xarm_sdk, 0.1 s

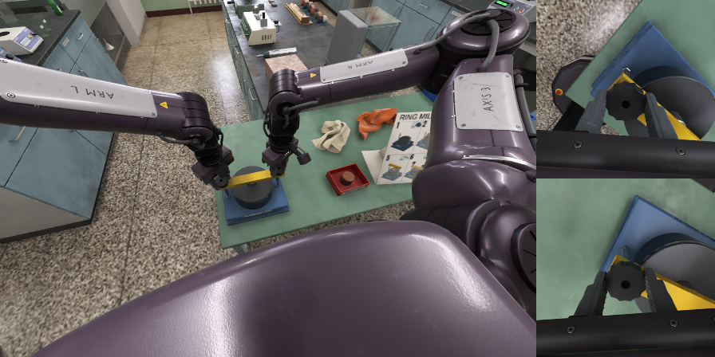R 429 -180 185, 0 0 -100, -43 90 0, 42. L 450 15 187, -1 0 -100, 52 -86 0, 42. Base. Head -20 59. Camera 120 -26 695, 48 -18 -86, -35 -94 0
right.set_servo_cartesian([428.6, -179.7, 184.7, -179.9, 0.0, -154.4])
right.set_gripper_position(324)
left.set_servo_cartesian([450.0, 15.1, 186.9, -179.7, 0.2, 31.1])
left.set_gripper_position(324)
base.move(0.0, 0.0, 0.0)
head.move(-20.5, 58.8)

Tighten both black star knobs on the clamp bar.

right.set_servo_cartesian([428.3, -179.1, 184.9, -180.0, -0.1, -160.4])
right.set_gripper_position(254)
left.set_servo_cartesian([450.4, 14.3, 187.2, -179.7, 0.2, 25.1])
left.set_gripper_position(247)
base.move(0.1, -0.1, 0.0)
